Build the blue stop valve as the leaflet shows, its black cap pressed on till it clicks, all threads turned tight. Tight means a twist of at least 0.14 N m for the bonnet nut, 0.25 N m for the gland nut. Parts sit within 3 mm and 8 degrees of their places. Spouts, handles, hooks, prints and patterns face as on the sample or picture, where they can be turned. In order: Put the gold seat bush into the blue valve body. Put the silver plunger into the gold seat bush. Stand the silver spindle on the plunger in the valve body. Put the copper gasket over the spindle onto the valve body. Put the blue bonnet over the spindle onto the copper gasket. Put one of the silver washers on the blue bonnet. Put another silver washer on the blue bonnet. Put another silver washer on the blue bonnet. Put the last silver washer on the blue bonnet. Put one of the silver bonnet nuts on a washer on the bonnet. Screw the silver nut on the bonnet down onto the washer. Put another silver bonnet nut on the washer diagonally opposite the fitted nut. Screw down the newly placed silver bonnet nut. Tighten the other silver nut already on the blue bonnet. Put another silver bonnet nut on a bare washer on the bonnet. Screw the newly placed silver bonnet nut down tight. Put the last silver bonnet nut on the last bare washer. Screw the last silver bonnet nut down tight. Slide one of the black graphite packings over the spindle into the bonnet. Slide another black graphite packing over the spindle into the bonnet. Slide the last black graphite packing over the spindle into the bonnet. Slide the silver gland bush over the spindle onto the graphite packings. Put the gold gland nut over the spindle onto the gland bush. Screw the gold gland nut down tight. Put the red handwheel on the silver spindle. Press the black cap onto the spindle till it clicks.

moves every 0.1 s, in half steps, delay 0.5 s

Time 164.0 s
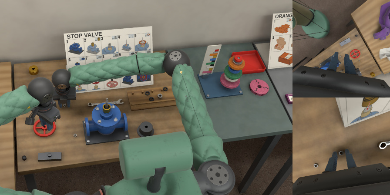C552 R442913548500600507599500511026e565826547 L439838469500600500420501560020e349789382

hold
hold
hold
hold
hold
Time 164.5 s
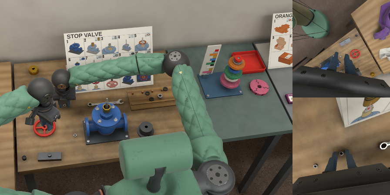C552 R442913548500600507599500511012e565826547 L439838468500600500420501560020e349789382

hold
R504478498
R508458497
R513444494500492500500
R521444491500478500500
R525448491500456498500
R529456490497436494500
R530458486497424494500
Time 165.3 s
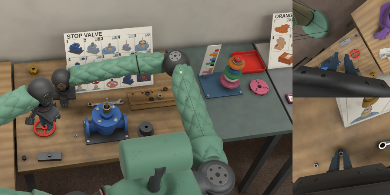C552 R442909548500600507599499511012e566824547 L439838469501600500420501560020e349789382

R536458485497420494500
R540458485497424494500e529488502
R544458482496422497500e533486502
R548456482496424497500
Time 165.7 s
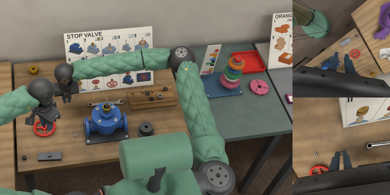C552 R448899546500600506589497546012e571819547 L439838468500600500420501560020e349789382

R550458481496426497500
R550460481496426497500
R552460479496422497500
R552462479496420499500
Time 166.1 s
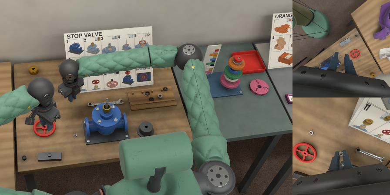C552 R454892543500600504557497582012e579815548 L439838468501600500420501560020e349789382

R552462481496416499500
R552462481496412499500e540496499
R550462479496416499500
R552462479496418499500
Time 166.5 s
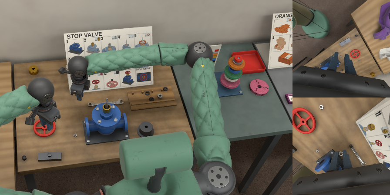C552 R466883539501600501500499600012e589813548 L439838468501600500420501560020e349789382

R552464479496424499500
R552464481496424501500
R550468481494426501500
R550474481494424501500e538504495
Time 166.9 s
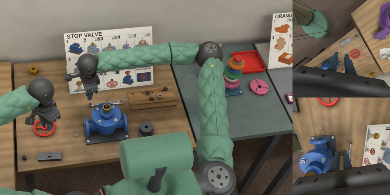C552 R476875535501600499442501582012e600811548 L439838468501600500420501560020e348789382

R544478482494424501500
R540482485496424502500
R534488485496426502500
R531492488494430503500
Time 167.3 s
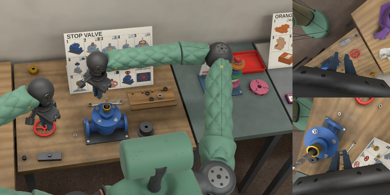C552 R486869532502600497408503540012e610812547 L439838468501600500420501560020e348789382

R527498488494434501500
R523506491496450502500e514520500
R521512491498464502500e514516500
R517520492e510518501
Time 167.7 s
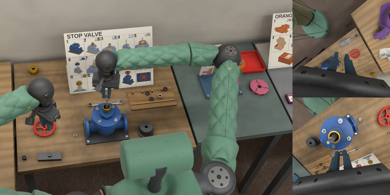C552 R494866529502600495401502487012e617813546 L439838468501600500420501560020e348790381

R513530494500494500500e504522501
R508532497
R504526499 L502496500
R502514500
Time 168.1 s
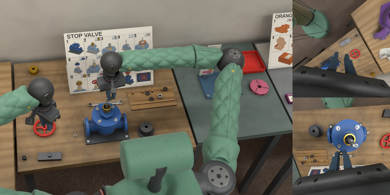C552 R498868527503600494410500456012e621816545 L439838468501600500420501560020e348789381

hold
hold
hold
hold
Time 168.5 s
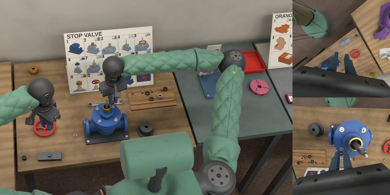C552 R499874527503600494411500455012e622820546 L439838469501600500420501560020e348789381

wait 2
R504500498
R504504498
R504508498
R504508498
R504508498
R502508500
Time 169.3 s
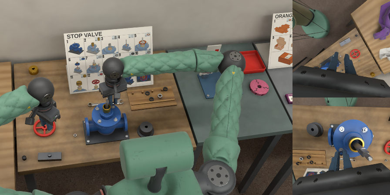C552 R499875527503600494411500455012e623820546 L439838469501600500420501560020e348789381

R502510500
R502508498
R502506498
hold
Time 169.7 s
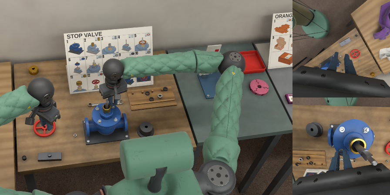C552 R500877527503600494411500455012e623821546 L439838469501600500420501560020e348789381

hold
hold
R504496498500540500500
R504496498500582500500e506494497
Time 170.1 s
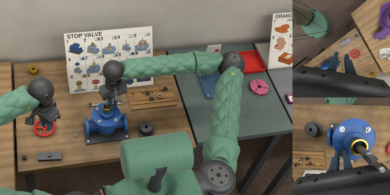C552 R499879527503600494411500455012e623823546 L439838469501600500420501560020e348789381

R504496498500606500500 Le503494506
R506496497500612500500
R506496497500614500500
R506496497500614500500
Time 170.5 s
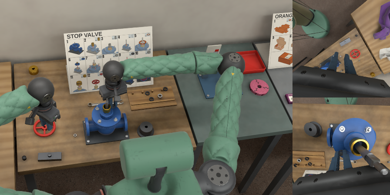C552 R499879527503600494407500463012e623823546 L439838469501600500420501560020e348789381

R506496497500614500500e508492497
R505496495500616500500
R505496495500612500500
R505496495500606500500e496486499
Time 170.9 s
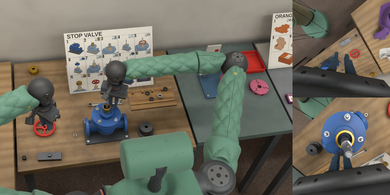C552 R500879527497600494412500548012e626820545 L439838469500600500420501560020e349789381

R505496495500584500510
R505496495500550500508
R505496495500500500500
R506498497500448498500
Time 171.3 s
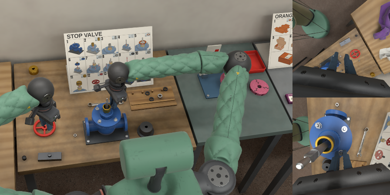C552 R500879527493600498465500594012e628818544 L439838469501600500420501560020e349789381

R502498500500410498500e493516505
R500500500498392500500
R500500500498390500500
R500500502500386500500e485518506
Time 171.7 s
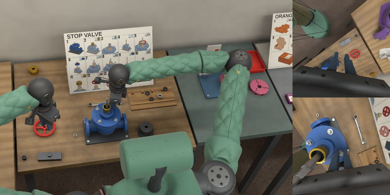C552 R500879527493600501499499600020e629816544 L439838469501600500420501560020e349789381

R500498500500386500500
R500496500500386500500
R502498500500386500500e481516507
R502500500500394500500
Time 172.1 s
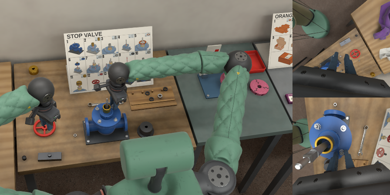C552 R500880527495600495428500569020e628820544 L439838469501600500420501560020e349789381

R502500498500400500489
R500498498500432500500e482506504
hold
R502496500500524500500
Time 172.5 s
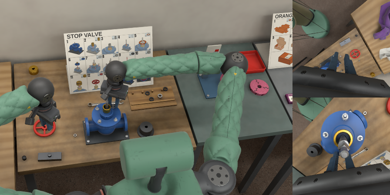C552 R499879527500600493400500506020e625822545 L439838469501600500420501560020e349789381

R504496499500570502500
R504496499500598502496
R504496499500610500500e510492497
R504496499500614500500
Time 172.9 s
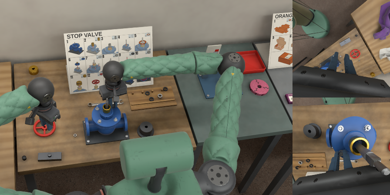C552 R499880527503600494409501459012e623822546 L439838469501600500420501560020e349789381

R504496499500612500500
R504496499500614500500e510490497
R504496498500614500500
R504496498500610500500
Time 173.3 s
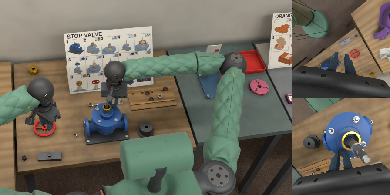C552 R500880527499600493401500517012e625822545 L439838469500600500420501560020e349789381

R504496498500604500500
R504496498500590500510e492486499
R504496498500556500508
R504496498500510500500
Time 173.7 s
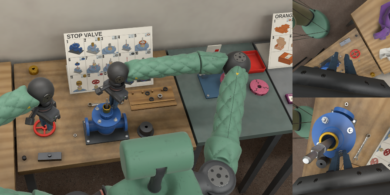C552 R500880527494600496445500583012e628819544 L439838468501600500420501560020e349789381

R502498500500456500500
R502498500500416500500
R502498500500396500500e493520505
R502496500500390500500
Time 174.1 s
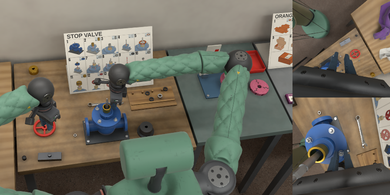C552 R500880527493600500502500600022e628816544 L439838469501600500420501560020e349789381

R500498500500388500500
R500498498500388500500e483516506
R500496500500388500500
R502496500500386500500
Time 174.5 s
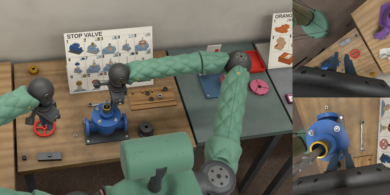C552 R500880527494600497455500589020e628819544 L439838469500600500420501560020e349789381

R502498500500390500500e481512507
R502498498500396500500
R502498498500424500500
R502498498500464500500
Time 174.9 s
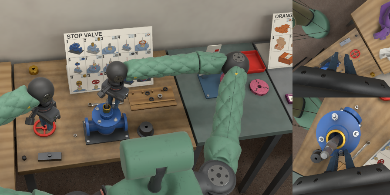C552 R499880527498600493405500530020e626821545 L439838469501600500420501560020e349789381

hold
hold
R502498498500500500489
R502498498500498500500
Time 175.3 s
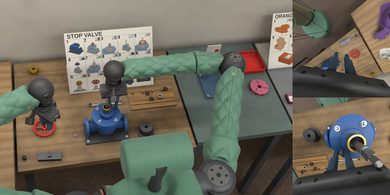C552 R499880527503600493409500459020e623823546 L439838469501600500420501560020e349789381

R502498498500504502500
R502498500500538502500
R504498499500576500500e506492497
R504498499500600500496
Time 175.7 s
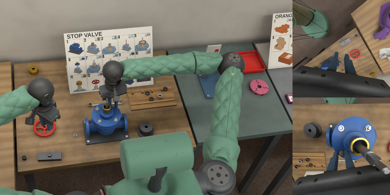C552 R499880527503600493409500458020e623823546 L439838469500600500420501560020e349789381

R504498499502610500500
R504496499502614500500
R504496498500612500500e508490497
R504496498500614500500
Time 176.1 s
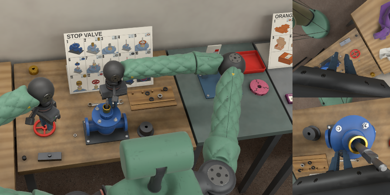C552 R499880527501600493402500482012e624822545 L439838469500600500420501560020e349789381

R504496498500612500500
R504496498500612500500e500488498
R504496498500606500500
R504496498500582500510
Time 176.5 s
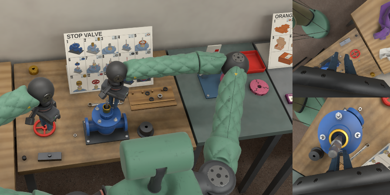C552 R500880527496600494418500558012e627820545 L439838469500600500420501560020e349789381

R504496498500548500508
R502496498500500500500
R502496500500448500500
R502498500500410500500e492512503
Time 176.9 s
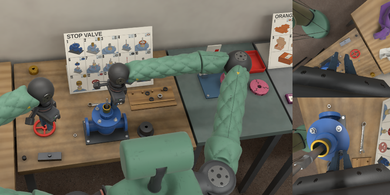C552 R500880527493600499482500598012e628817544 L439838469501600500420501560020e349789381

R502498500500394500500
R502498500500388500500
R500498500500388500500e485518506
R502498498500386500500
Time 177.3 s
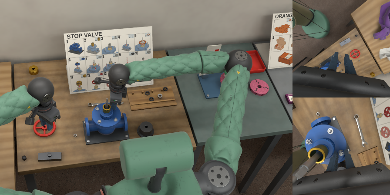C552 R500880527493600499479500598020e628817544 L439838469500600500420501560020e349789381

R502496498500386500500
R502498500500388500500e479516507
R500498500500392500500
R500498498500402500489
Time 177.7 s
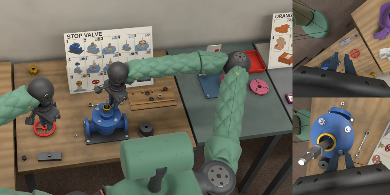C552 R500880527496600495421500562020e627820544 L439838469501600500420501560020e349789381

R502498498500430500500e484506504
hold
R504496499500524500500
R504496498500570500500
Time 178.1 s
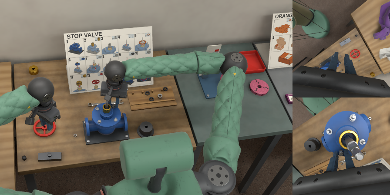C552 R499880527501600493401500487020e624822545 L439838469500600500420501560020e349789381

R504496498500598500500
R504496498500610500496e510492497
R504496498500614500500
R504496498500612500500
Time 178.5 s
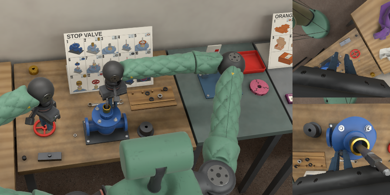C552 R499880527503600494407500464012e623822546 L439838469501600500420501560020e349789381

R504496498500614500500
R504496498500612500500e506488497
R504496498500614500500
R502496498500608500500
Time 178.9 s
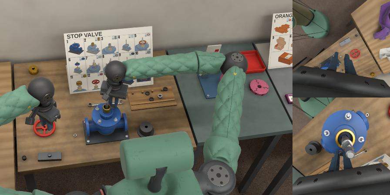C552 R500880527498600493407500536012e626820545 L439838469500600500420501560020e349789381

R502496498500588500510
R502496498500556500508e494492501
R502496498500510500500
R502496498502456500500
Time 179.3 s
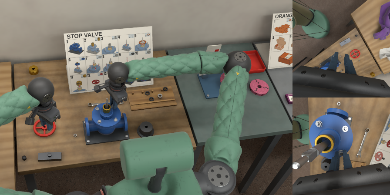C552 R500880527494600497462500592012e628818544 L439838468501600500420501560020e349789381

R504498499500416500500
R502498500500396500500e495518505
R502498502500390500500
R500498500500388500500
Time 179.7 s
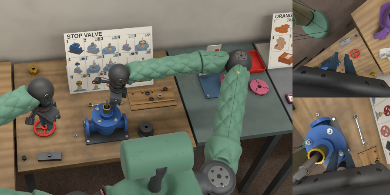C552 R500880527493600500497500600020e628816544 L439838469501600500420501560020e349789381

R502500498500386500500e487518506
R502498498500388500500
R502496500500386500500
R500496500500390500500e479514507
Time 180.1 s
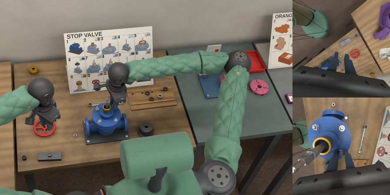C552 R500880527495600496431500572020e628819544 L439838469500600500420501560020e349788381

R500498498500398500500
R502498498500426500500
R502498498500464500500
hold
